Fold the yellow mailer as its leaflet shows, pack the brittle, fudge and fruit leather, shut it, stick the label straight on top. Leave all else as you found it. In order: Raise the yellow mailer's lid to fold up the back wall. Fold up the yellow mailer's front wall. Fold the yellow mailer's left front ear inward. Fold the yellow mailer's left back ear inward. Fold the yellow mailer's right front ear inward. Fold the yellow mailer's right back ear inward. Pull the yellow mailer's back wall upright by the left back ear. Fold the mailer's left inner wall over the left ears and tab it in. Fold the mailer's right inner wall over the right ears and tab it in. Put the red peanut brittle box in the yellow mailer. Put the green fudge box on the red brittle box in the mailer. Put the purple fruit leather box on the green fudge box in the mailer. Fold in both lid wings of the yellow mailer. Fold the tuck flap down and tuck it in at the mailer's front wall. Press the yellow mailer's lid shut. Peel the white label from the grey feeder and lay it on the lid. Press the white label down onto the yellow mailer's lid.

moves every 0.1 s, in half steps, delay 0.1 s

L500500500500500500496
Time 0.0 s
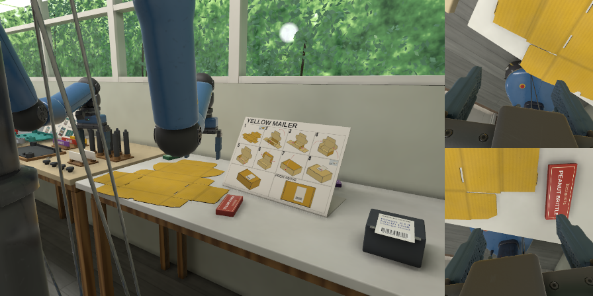C513 R486560473500600500599500485094e479526398 L379563511500600500599500485094e374520432

R477504492500496500500 L524502515500496500500
R442510481500492500500 L562506538500490498500
R421514475500490500500 L588508553501486496500
R415516474500490500500 L593510558501486496500
R415516474500488500500 L593510558501486496500
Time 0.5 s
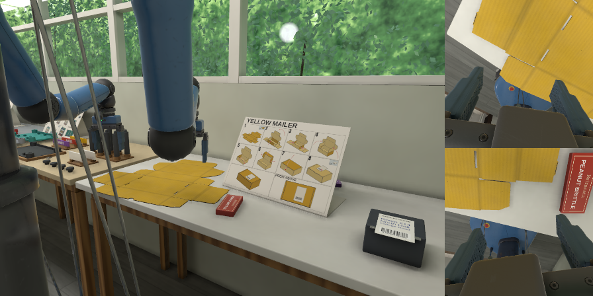C513 R470563468501600500600499492094e476527392 L395565521502600500600498495090e380513443

R417516475500488502500 L591508558501484496500
R417516475500490502500 L566504541501488496500
R418516473500490502500 L530500516
R439510479500492502500
R472504489 L498498500
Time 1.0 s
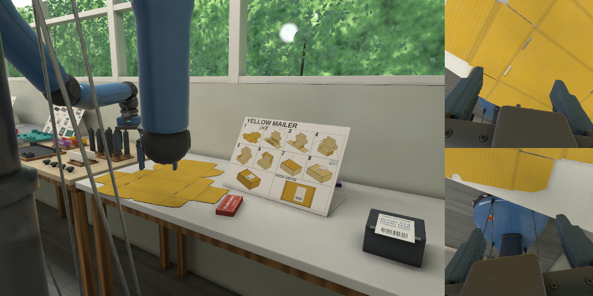C513 R450567462500600500600500502094e474528388 L409567530503600500600497503090e387505453

hold
hold
R502500502500498500500
hold
B501501499
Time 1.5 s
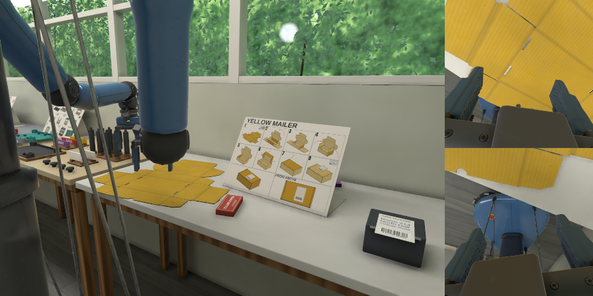C513 R448567461500600500600500503094e474528388 L409566530504600500600496503090e387505453

B503506495
B508514488
B515523480
B520531473
B525539467
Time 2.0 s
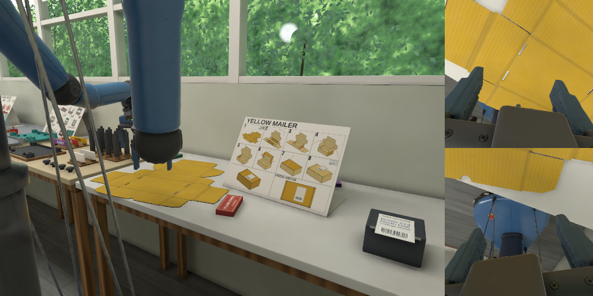C513 R447567465500600500600500498094e469528391 L411566536504600500600496498090e385505458

B529545461
B532548457
B534551454
B535552453
B534552453
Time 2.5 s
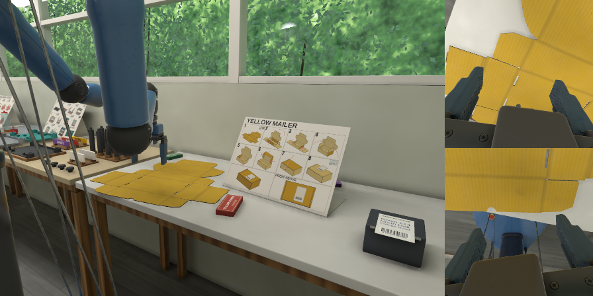C513 R438567484500600500598500480094e447528407 L416566560504600499598496480090e377505490

B533550455
B531546459
B527542463
B522535469
B517528476
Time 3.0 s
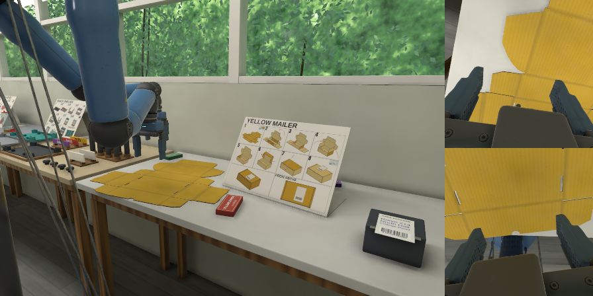C513 R435567501500600499594500466094e432528423 L424567580504600498594496465090e375505516

B512519483
B506510490
hold
hold
hold
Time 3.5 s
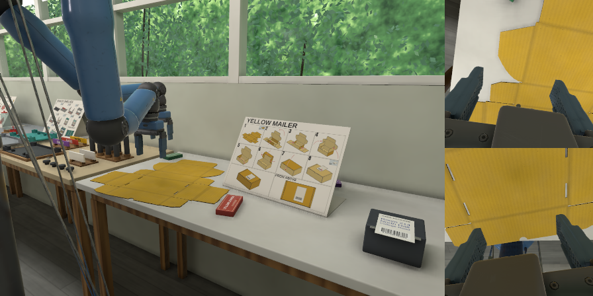C513 R435567504500600500593500463094e429528427 L427566583504600498592496462090e375505521

hold
hold
hold
hold
R500498498
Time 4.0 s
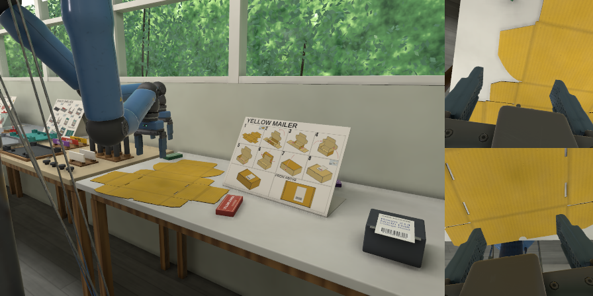C513 R435567504500600500593500463094e429528427 L427567583504600498592496462090e375505521

hold
hold
R500504500 L500504500
R500516502e500516500 L500516502e500516500
R500530500e500534500 L500530500e500534500
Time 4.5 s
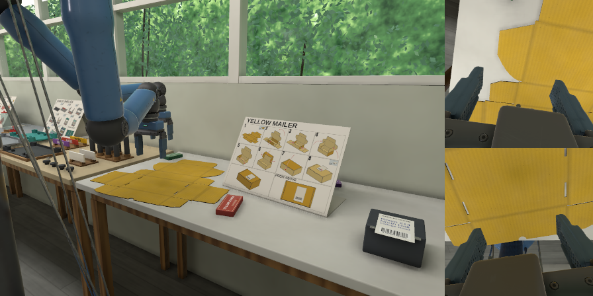C513 R435569504500600500593500463094e429529427 L427568583504600499592496462090e375506521

R500542500e500542500 L500542500e500542500
R500550500e500542498 L500550500e500540500
R500548500e500540498 L500548500e500540500
R500542500e500540498 L500542500e500540500
R500538500e500540500 L500538500e500540500
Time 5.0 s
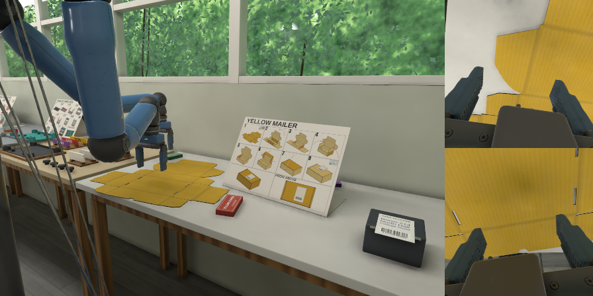C513 R435582504500600500593500463094e429541427 L427581583504600499592496462090e375517521

R500538500e500540500 L498538500e500542500
R500536500e500540500 L500536500e500542500
R500526500e500540502 L500526500e500542500
R500512500e500524502 L500512498e500524500
hold
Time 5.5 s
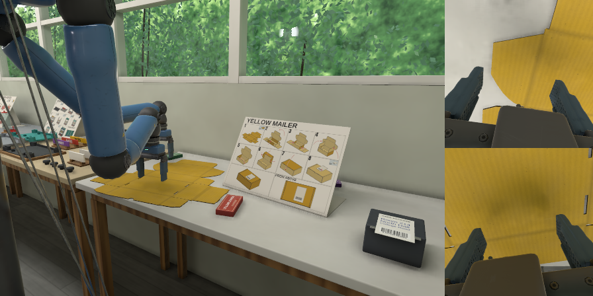C513 R435590504500600500593500463094e429551427 L427589583503600498592496462090e375528521

hold
hold
hold
R498532498 L498532500
R497562495 L496564499
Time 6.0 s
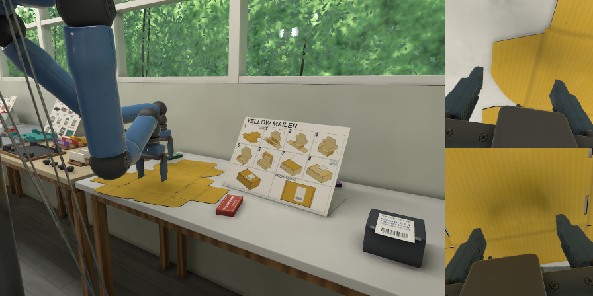C513 R435590504500600500593500463094e429550427 L427590583504600499592496462090e375527521

R498556498 L496560497
R500536500 L500540500502500500478
R498518500 L500520500
hold
L500518500498500500500
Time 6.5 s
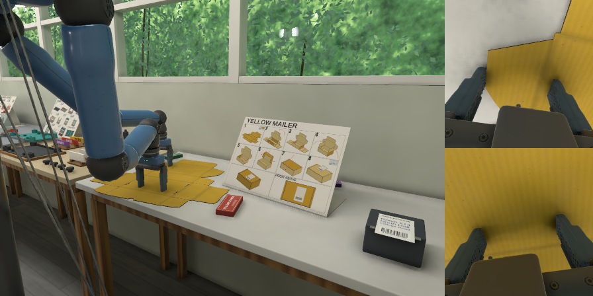C513 R434599504500600501593500463094e429550425 L426600583503600500593497462077e376526522

R502516500 L502518498
hold
L504516499500500502500
L504512499504500513500
L504508499509500526496
